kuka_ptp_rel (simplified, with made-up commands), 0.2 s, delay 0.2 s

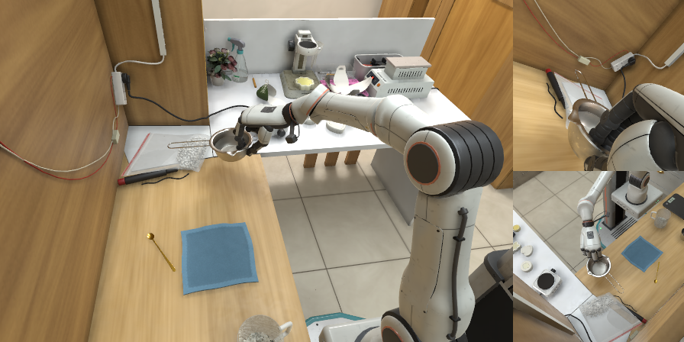R joints 83 17 99 48 48 -100, 299 -619 152, 21 -14 -97, 79 -56 25, 0, tips 21 56 176, 34 75 178, 9 76 178, -14 61 80, -31 59 72. Torso joints 348. Camera 433 153 809, -16 -70 -69, -98 17 5

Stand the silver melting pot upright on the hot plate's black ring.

PTP_REL {A1 2.19, A2 2.68, A3 -3.82, A4 -0.03, A5 -1.97, A6 3.23}
GRIP(0.1)
